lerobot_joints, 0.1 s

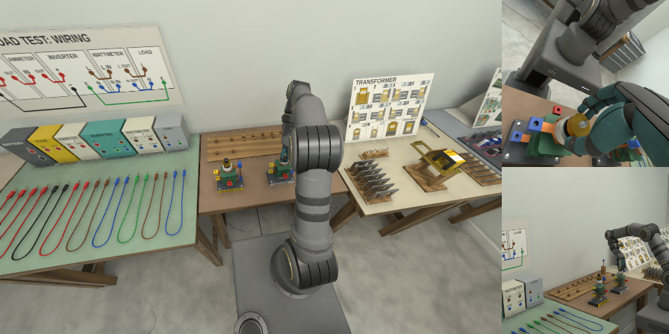R joints 0 28 -17 79 16 111 -168, 406 -55 147, 0 0 -100, -88 48 0, 36, tips 13 15 104, 20 64 105, 5 64 105. Torso joints 476. Base. Head -10 52. Camera 14 146 613, 61 -11 -79, -17 -99 0
{"j1.pos": -0.4, "j2.pos": 27.6, "j3.pos": -17.4, "j4.pos": 79.2, "j5.pos": 15.8, "j6.pos": 110.8, "j7.pos": -168.2, "grip.pos": 45, "thumb_x.pos": 12.7, "thumb_y.pos": 14.9, "thumb_z.pos": 104.4, "index_x.pos": 20.3, "index_y.pos": 63.9, "index_z.pos": 105.5, "middle_x.pos": 5.2, "middle_y.pos": 63.8, "middle_z.pos": 105.4, "t1.pos": 476.0, "forward.pos": 0.0, "left.pos": 0.0, "turn_left.pos": 0.0, "pan.pos": -9.9, "tilt.pos": 52.1}

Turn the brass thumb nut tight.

{"j1.pos": -0.4, "j2.pos": 27.5, "j3.pos": -17.4, "j4.pos": 79.2, "j5.pos": 16.0, "j6.pos": 110.8, "j7.pos": -167.8, "grip.pos": 39, "thumb_x.pos": 12.7, "thumb_y.pos": 19.9, "thumb_z.pos": 104.4, "index_x.pos": 20.3, "index_y.pos": 58.9, "index_z.pos": 105.5, "middle_x.pos": 5.2, "middle_y.pos": 59.8, "middle_z.pos": 105.4, "t1.pos": 476.0, "forward.pos": 0.1, "left.pos": 0.0, "turn_left.pos": 0.0, "pan.pos": -9.9, "tilt.pos": 52.1}
